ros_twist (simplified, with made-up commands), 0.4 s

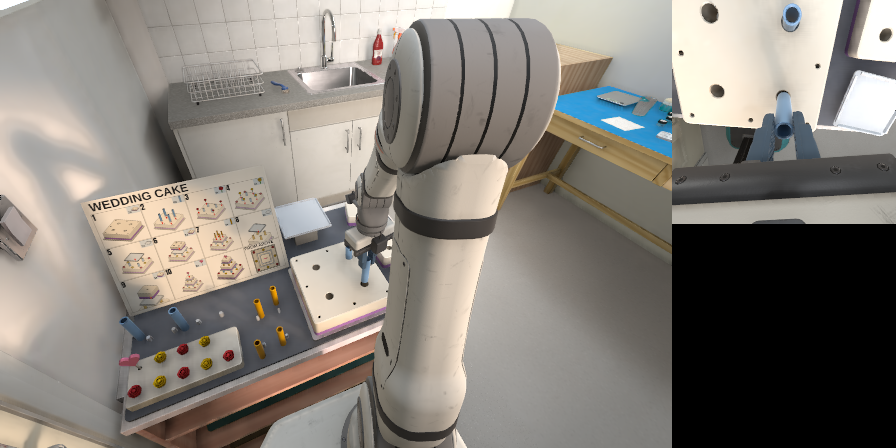R 409 -120 170, 0 0 -100, 21 -98 0, 18. Base. Camera 0 120 744, 68 -26 -69, -36 -93 0

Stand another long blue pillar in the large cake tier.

twist: {linear: {x: -0.001, y: 0.002, z: -0.019}, angular: {x: 0.00, y: 0.00, z: -0.01}}
gripper: {position: 0.013}
cmd_vel: {linear: {x: 0.000, y: 0.000}, angular: {z: 0.000}}
